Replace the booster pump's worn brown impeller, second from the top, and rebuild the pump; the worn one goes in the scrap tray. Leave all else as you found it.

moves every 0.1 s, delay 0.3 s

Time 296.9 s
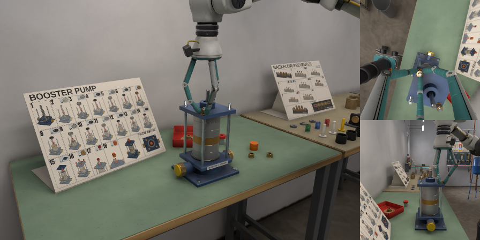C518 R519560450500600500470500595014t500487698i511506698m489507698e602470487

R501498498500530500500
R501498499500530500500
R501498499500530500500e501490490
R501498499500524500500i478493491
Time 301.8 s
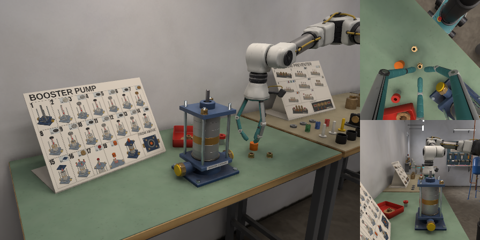C518 R567600494500600500434500425028t500480699i517510699m483510699e648504532

hold
hold
hold
R500506499
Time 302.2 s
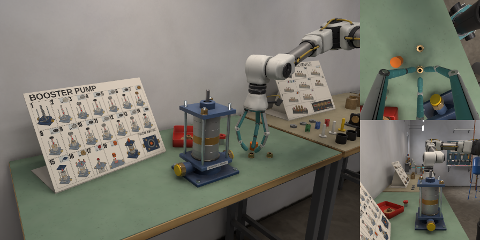C518 R567607494500600500454499411028t500480699i517510699m483510699e647509533

R500512499501500500500
R500517499
R500515498
R500510498
hold
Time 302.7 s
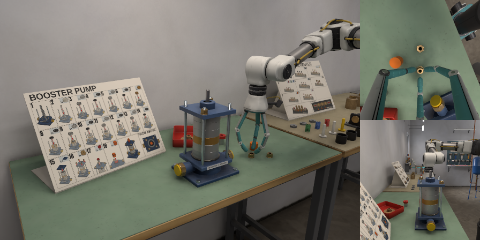C518 R568609494499600500454499411028t500480699i517510699m483510699e647510533

hold
Rt500503500i499499500m502498500
Rt500505500i497498500m504497500
R500499499t500505500
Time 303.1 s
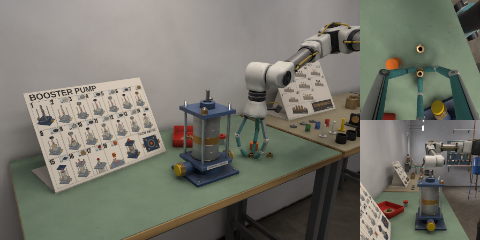C518 R568614494499600500454500411028t500480699i517510699m483510699e646512533

Rt500505500i497498500m504498500
Ri497498500m503498500
Ri497498501
Rt500505498i495497498m506496497
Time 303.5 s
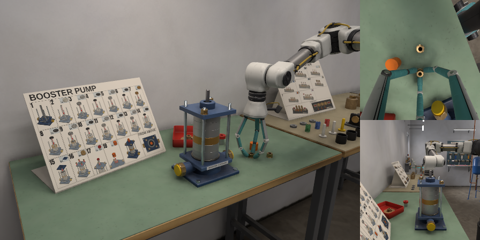C518 R568614494499600500454500411019t500485699i515508699m486508699e646512533

Rt500510496i489494495m512493495
Rt500511496i487493494m515491494
Rt500511496i486492494
Rm515490493
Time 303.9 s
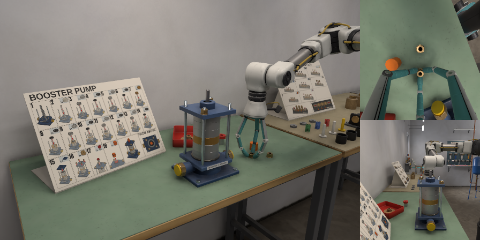C518 R568614494499600500454500411016t500487699i513507699m488507699e646512533

Rt500511496i486492494
hold
hold
R500492499
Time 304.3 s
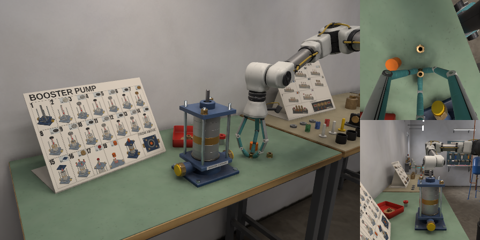C518 R568614494499600500454500411014t500488699i512507699m488507699e646512533

R500483499500499499500
R499471499500493500500
R498461498500485500500
R496450497500476500500e504470498
R493442496500469499500
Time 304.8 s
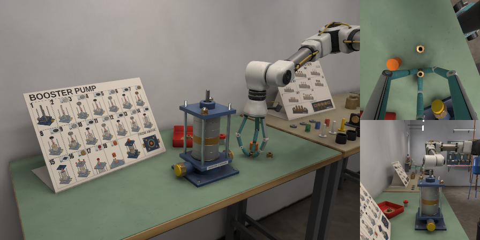C518 R568612494500600500455500411014t500488699i512507699m488507699e646511533

R489436494500465499500
R485434492500464500500
R480433490500463500500e489470490
R475434488500463500500e482471487
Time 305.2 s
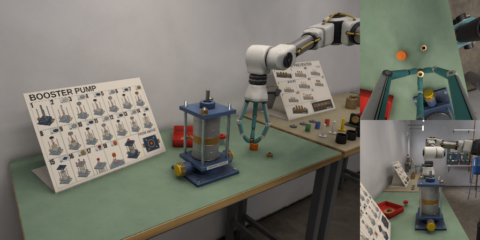C518 R566597494499600500476500403014t500488699i512507698m488507699e647502532

R469437486500463499500e474475484
R464440484500463500500e471477482
R459445482500463500500
R455449480500463500500
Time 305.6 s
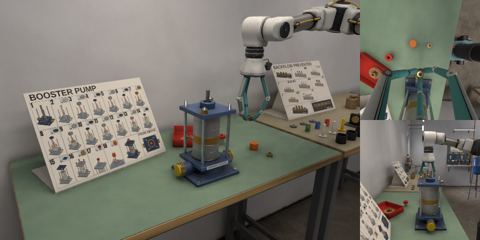C518 R560575491499600500519500402014t500488699i512507698m488507699e643492529

R450455478500463500500
R446460477500463500500
R443467476500463501500e448495462
R441475474501463501500e447498457
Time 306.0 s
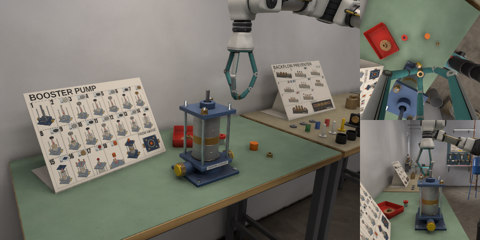C518 R547556486500600500558500419014t500488699i512507698m488507699e632485522

R440485474501463501500i484492494m516490494e447505454
R441495474501463501500e449510452
R449508478500463501500t500513495i482490492m518488492e456516458
R459518482500464501500t500515495i480489492m520487491e466519466
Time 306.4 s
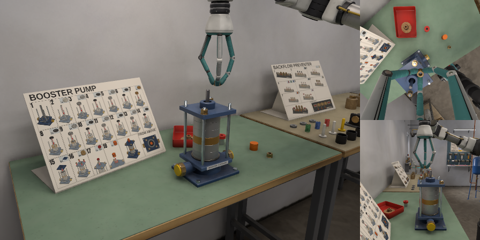C518 R528544479500600499587499451014t500488699i512507698m488507699e614483509

R473524489500468501500t500515494i480488491m521487490e477520479
R485525494500474501500
R494517497500483501500
hold
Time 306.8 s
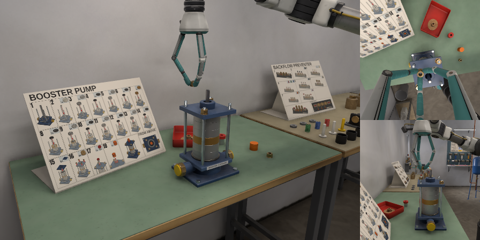C518 R510545471501600499600499492014t500488698i512507698m488507699e598487494

hold
hold
hold
R500501499
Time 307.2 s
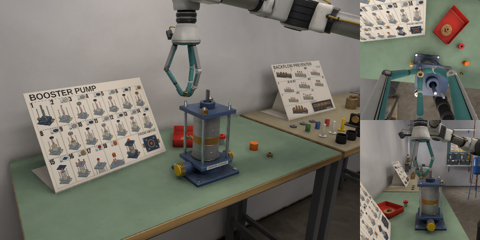C518 R506552470500600499599500516013t500488698i512507698m488507699e595492492

R500503499
R500505499
R500506499
R500506499
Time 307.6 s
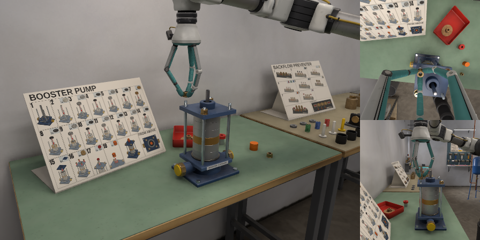C518 R506552470500600499599500516013t500488698i512507698m488507699e595492492

R500506499
R500506499
R501506499
R501506499
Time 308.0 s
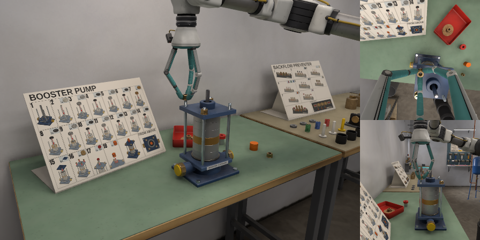C518 R506554470500600499599500516013t500488698i512507698m488507699e595493492

R501507499
R500507499
R500505499
hold
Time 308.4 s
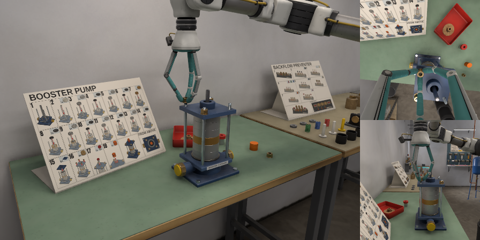C518 R506557470500600499599500516013t500488698i512507698m488507699e595494493

hold
hold
R500499499501516500500
R501499500501533500500e500494498
R501499500501552500500
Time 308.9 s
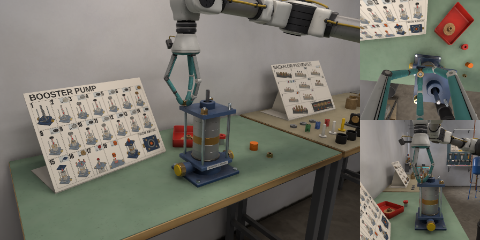C518 R506559470500600499599500516013t500488698i512507698m488507699e595496493

R501499500500564500500
R501500500500572500500e501492498
R501499500500575500500
R502499500500576500500e501487497
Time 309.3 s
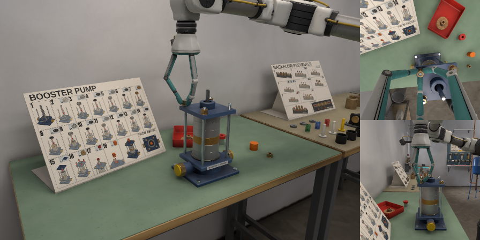C518 R506559470500600500599500486013t500488698i512507698m489507699e595494493

R502499500500576500500t500514496i479489491m521486491
R502499500500576500500
R502499499500576500500e501489496
R502499499500576500500
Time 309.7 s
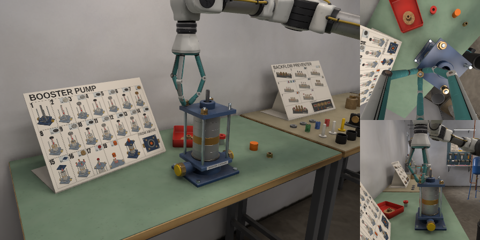C518 R506559470500600500555500416013t500488698i512507698m489507699e596491493

R502499498500576500500e499486493
R502499498500576500500
R502499498500576499500e500486490
R502499498500576500500
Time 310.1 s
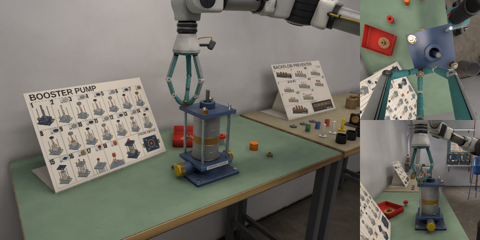C518 R506559470499600500470500405014t500488699i512507698m488507699e597487492

R501499498500577500500e499486489
R501499498500577500500
R501499498500576500500e498485486
R500499498500576500500
